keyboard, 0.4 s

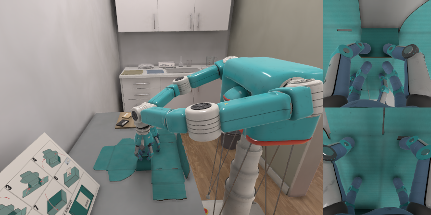R -68 559 770, 0 100 -1, 75 0 -66, 90, tips 0 -52 123, 51 0 123, 0 51 123, -49 0 123. L -86 512 635, 0 100 0, -68 0 -74, 31, tips 0 22 124, 23 0 123, 0 -22 124, -21 0 123. Base. Camera 1374, -1 40 92, 100 1 0

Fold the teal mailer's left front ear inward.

R> d10 r22 s3 x24 thumb 0 7 -1 index -2 0 -1 middle 0 -9 -1 ring 16 0 -1 L> d25 r30 s37 z58 thumb 0 31 0 index 31 0 0 middle 0 -31 0 ring -31 0 0
